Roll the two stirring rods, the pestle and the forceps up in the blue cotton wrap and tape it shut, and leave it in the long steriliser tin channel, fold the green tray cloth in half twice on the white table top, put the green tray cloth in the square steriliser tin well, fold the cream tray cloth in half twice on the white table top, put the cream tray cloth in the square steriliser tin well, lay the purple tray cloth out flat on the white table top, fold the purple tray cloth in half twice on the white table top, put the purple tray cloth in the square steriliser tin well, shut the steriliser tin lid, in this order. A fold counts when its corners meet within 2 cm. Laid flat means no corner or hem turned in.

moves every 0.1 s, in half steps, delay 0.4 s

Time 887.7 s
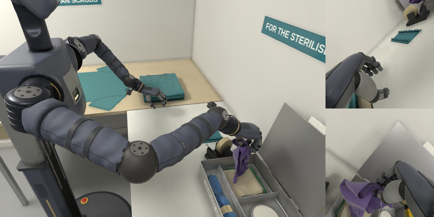C534 R576640401525597505595475520001t515534625i522551626m503550626r487547622l472549609e484591337 L490671517537593493409537516045t515483624i521423626m503423625r488423621l472420609e395593564

R492500446500508502500e482490466 L525498471500508500500 B500500519
R492500446500508500500e485494469 L523500471500508500500 B500500517
R493500450500508500500 L523498473500508500500 B500500516
R495500454500506500500 L521498474500508500500 B500500514
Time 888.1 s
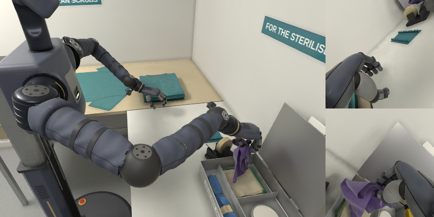C534 R576640401525597505595474520001t515534625i522551626m503550626r487547622l472549609e486592335 L490671516537593493409537516045t515483624i521423626m503423625r488423621l472420609e392598564

R494500458500506500500 L520500478500506500500 B500500512
R494498462500506500500 L518500480500506500500 B500500510
R495500470500504500500 L514498482 B500500508
R497500474498504500500 L510500485500504500500 B500500506
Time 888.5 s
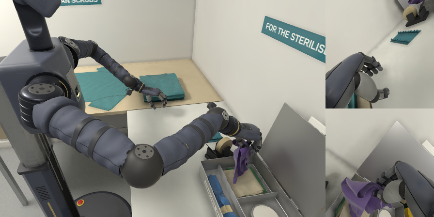C534 R576640400525597505595475519001t515534625i522551626m503550626r487547622l472549609e487590333 L491671516537593493409537517045t515483624i521423626m503423625r488423621l472420609e390600563

R498500478 L509500489
R496500482500502500500 L509500491500502500500
R497500486 L507500491500502500500
R499500490500502500500
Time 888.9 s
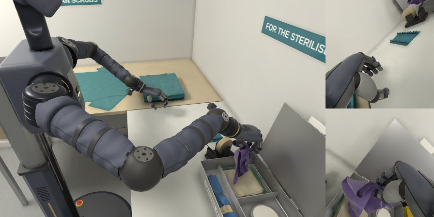C534 R576640398525597505595474519001t515534625i522551626m503550626r487547622l472549609e486590331 L492671514537593492409537518045t515483624i521423626m503423625r488423621l472420609e391602563

R499500494 L502498498
hold
hold
hold
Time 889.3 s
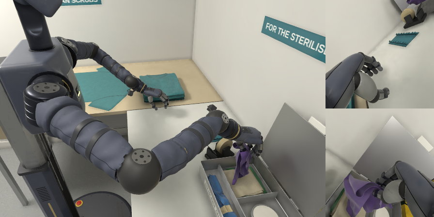C534 R575640395525597504595474518001t515534625i522551626m503550626r487547622l472549609e485590329 L493671513536593492409537519045t515483624i521423626m503423625r488423621l472420609e392603562

hold
hold
hold
hold
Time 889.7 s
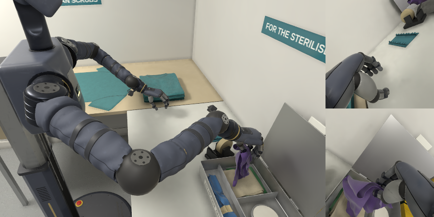C534 R575640394525597504595474517001t515534625i522551626m503550626r487547622l472549609e485590329 L493671513536593492409537519045t515483624i521423626m503423625r488423621l472420609e393603562

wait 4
R500498498500498500500
R500498498500494500500
R498498498500492498500
R498498496502494498500
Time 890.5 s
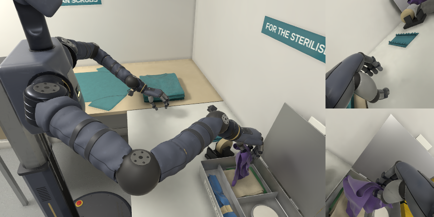C534 R575640394525597504595474517001t515534625i522551626m503550626r487547622l472549609e485590329 L493671512536593492409537519045t515483624i521423626m503423625r488423621l472420609e393603562

R500498496502494500500
R500496498500492500500
R500496498500492498500
R498498498500494498500
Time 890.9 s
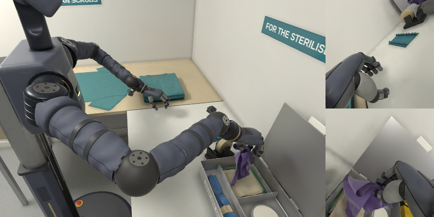C534 R575639394526596505594474521001t515534625i522551626m503550626r487547622l472549609e484589328 L493671512536593492409537519045t515483624i521423626m503423625r488423621l472420609e393603562

R498498496500494500500
R498498498502492500500
R500498498502492500500
R500498496500492500500
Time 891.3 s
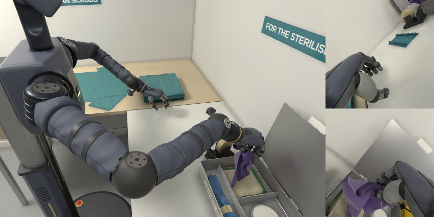C534 R575639393526596507593473526001t515534625i522551626m503550626r487547622l472549609e483589326 L493671512536593492409537519045t515483624i521423626m503423625r488423621l472420609e393603562

R500496496500494498500
R498496498500494498500
R498498498500492500500
R500498498502492500500
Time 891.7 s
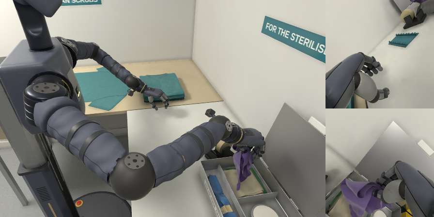C534 R575639393526596509591472531001t515534625i522551626m503550626r487547622l472549609e483589325 L493671512536593492409537519045t515483624i521423626m503423625r488423621l472420609e393603562

R500498498502494498500
R500498498500494498500
R500498498500492498500
R500498498502494498500
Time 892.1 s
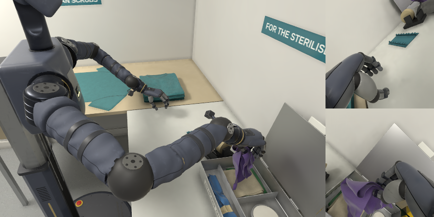C534 R575638392526596511589472536001t515534625i522551626m503550626r487547622l472549609e482588324 L493671512536593492409537519045t515483624i521423626m503423625r488423621l472420609e393603562

R500502498502494498500
R500504498502494498500
R500502498502494498500
R500502498500492498500
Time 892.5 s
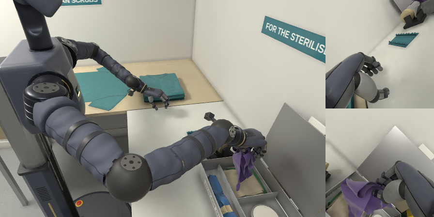C534 R575638392527595512587470540001t515534625i522551626m503550626r487547622l472549609e481587323 L493671512536593492409537519045t515483624i521423626m503423625r488423621l472420609e393603562

R500500498500492498500
R500500498502494498500
R500502500502494498500
R502506500502494498500
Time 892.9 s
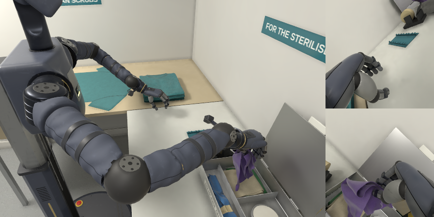C534 R575638392528595515584468544001t515534625i522551626m503550626r487547622l472549609e480588323 L493671512536593492409537519045t515483624i521423626m503423625r488423621l472420609e393603562

R504510500502494498500
R506516499
R506518499500498500500
R506516499
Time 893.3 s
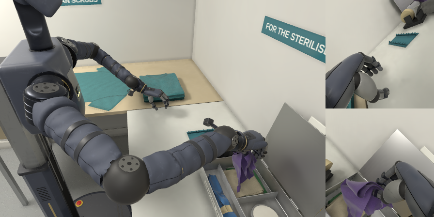C534 R575639391529594517581467548001t516534625i522551626m503550626r487547622l472549609e480587322 L493671512536593492409537519045t515483624i521423626m503423625r488423621l472420609e393603562

R504510500
hold
R500500500
hold
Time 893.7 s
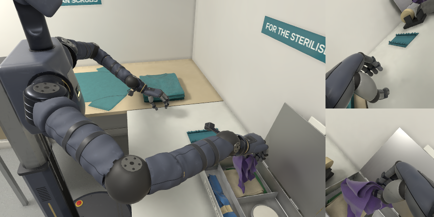C534 R576642391529594518580466550001t516534625i522551626m503550626r487547622l472549609e481588323 L493671512536593492409537519045t515483624i521423626m503423625r488423621l472420609e393603562

hold
hold
hold
R492494501
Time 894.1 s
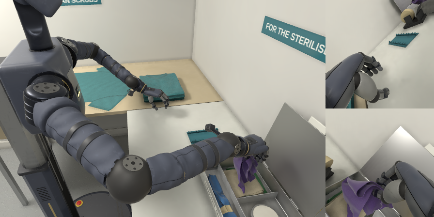C534 R577643391529594518580466550001t516534625i522551626m503550626r487547622l472549609e481589324 L493671512536593492409537519045t515483624i521423626m503423625r488423621l472420609e393603562

R486488499
R482488498
R480490498
R480494498
R482498498
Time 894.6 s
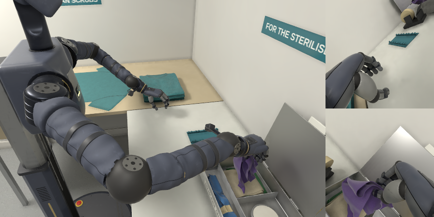C534 R576643391529594518580466550001t516534625i522551626m503550626r487547622l472549609e481589323 L493671512536593492409537519045t515483624i521423626m503423625r488423621l472420609e393603562

R482502498
R484506500
R492512499
R502518500
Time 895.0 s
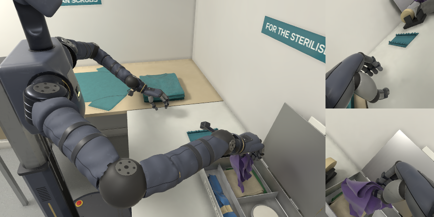C534 R572640391529594518580466550001t516534625i522551626m503550626r487547622l472549609e478588320 L493671512536593492409537519045t515483624i521423626m503423625r488423621l472420609e393603562

R510518501
R516514502500498500500e513494513
R522512504e516494516
R524508504
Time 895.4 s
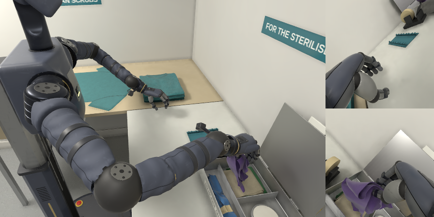C534 R569642391529594518580466550001t516534625i522551626m503550626r487547622l472549609e477589319 L493670512536593492409537519045t515483624i521423626m503423625r488423621l472420609e393603562

R522510502500498500500
R522508502502498498500
R524510502502498498500
R524510504
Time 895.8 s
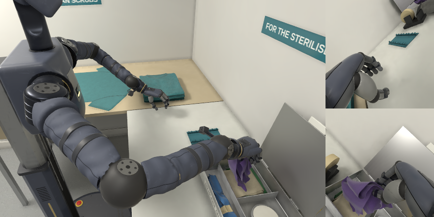C534 R573645391529594518579466550001t516534625i522551626m503550626r487547622l472549609e479589321 L493671512536593492409537519045t515483624i521423626m503423625r488423621l472420609e393603562

R524508502500498498500
R520508502
hold
R502500500
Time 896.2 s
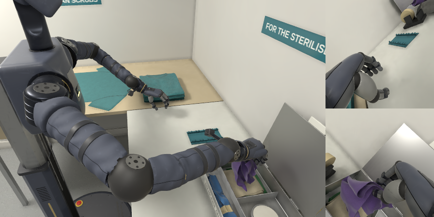C534 R578648392529594520578465551001t516534625i522551626m503550626r487547622l472549609e482589325 L493670512536593492409537519045t515483624i521423626m503423625r488423621l472420609e393603562

hold
hold
hold
hold
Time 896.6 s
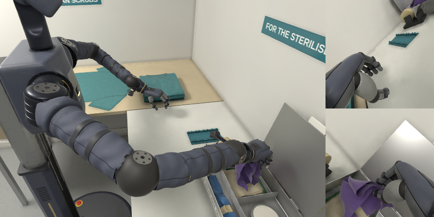C534 R582649392530593520578464552001t516534625i522551626m503550626r487547622l472549609e485591329 L493671512536593492409537519045t515483624i521423626m503423625r488423621l472420609e393603562

hold
R496488498
R492474497
R490466497500500502500
R488462497498502502500
R488462497
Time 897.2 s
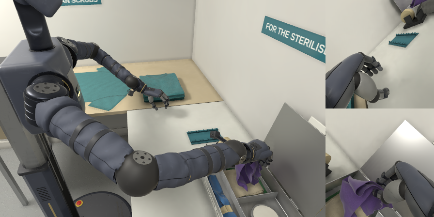C534 R582649392530593520578464552001t516534625i522551626m503550626r487547622l472549609e485591329 L493671512536593492409537519045t515483624i521423626m503423625r488423621l472420609e393603562

R486464497500502502500e488478483
R483466496500502502500e488478483
R479470494
R475476495500502500500
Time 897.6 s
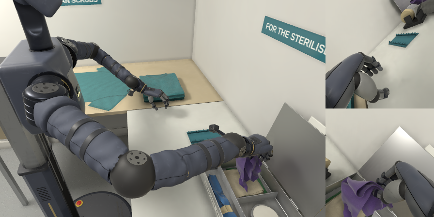C534 R579641391529594519578465551001t516534625i522551626m503550626r487547622l472549609e483587326 L493671512536593492409537519045t515483624i521423626m503423625r488423621l472420609e393603562

R475478495
R473484493
R471490493
R469496493
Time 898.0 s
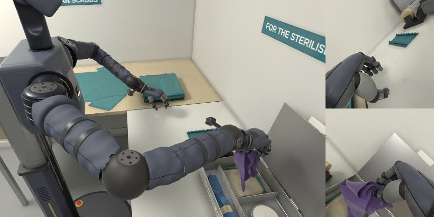C534 R575634390529594518579466550001t516534625i522551626m503550626r487547622l472549609e480583322 L493671513536593492409537519045t515483624i521423626m503423625r488423621l472420609e393603562

R469500493
R469500493
R473502493
R481506496
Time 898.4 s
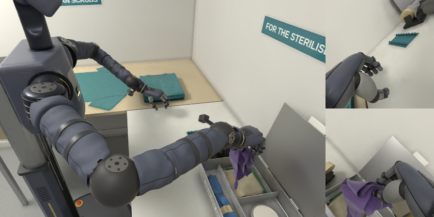C534 R569631389529594518579466550001t516534625i522551626m503550626r487547622l472549609e476582317 L493671512536593492409537519045t515483624i521423626m503423625r488423621l472420609e393603562

R492510499
hold
hold
hold
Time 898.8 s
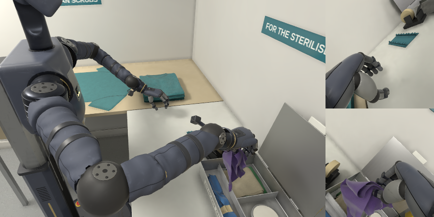C534 R563632387529594518580466550001t516534625i522551626m503550626r487547622l472549609e472582313 L493670512536593492409537519045t515483624i521423626m503423625r488423621l472420609e393603562

hold
hold
hold
hold
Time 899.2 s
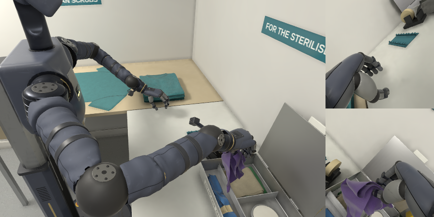C534 R563633387529594518580466550001t516534625i522551626m503550626r487547622l472549609e471583313 L493671512536593492409537519045t515483624i521423626m503423625r488423621l472420609e393603562

hold
hold
hold
hold
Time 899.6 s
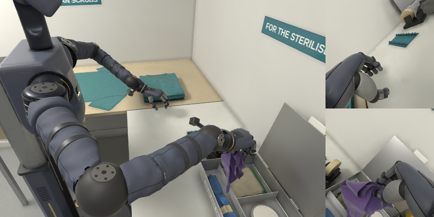C534 R563633387529594518580466550001t516534625i522551626m503550626r487547622l472549609e471583313 L493671512536593492409537519045t515483624i521423626m503423625r488423621l472420609e393603562

hold
hold
R498510500
R496520500
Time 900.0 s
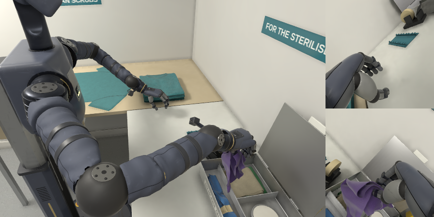C534 R563633387529594518580466550001t516534625i522551626m503550626r487547622l472549609e471583313 L493671512536593492409537519045t515483624i521423626m503423625r488423621l472420609e393603562

R496526498
R498526498
R500526500
R504524502
